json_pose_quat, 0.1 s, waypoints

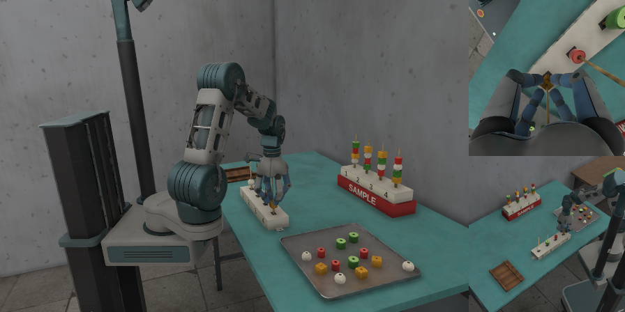R 372 196 99, 0 0 -100, 94 35 0, 24, tips 0 -22 157, 22 0 157, 0 22 158, -21 0 157. Base. Camera 354 -828 574, -10 95 -29, 99 9 -6
{"arm": {"position": [0.372, 0.196, 0.099], "rotation": [0.003, -0.568, -0.823, 0.000], "gripper": 0.024, "thumb": [0.000, -0.022, 0.157], "index": [0.022, 0.000, 0.157], "middle": [0.000, 0.022, 0.158], "ring": [-0.021, 0.000, 0.157]}, "base": [0.000, 0.000, 0.000]}

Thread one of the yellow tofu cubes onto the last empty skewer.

{"arm": {"rotation": [-0.002, -0.573, -0.820, 0.000], "gripper": 0.034, "thumb": [0.000, -0.027, 0.157], "index": [0.028, 0.000, 0.157], "middle": [0.000, 0.027, 0.157], "ring": [-0.028, 0.000, 0.157]}}
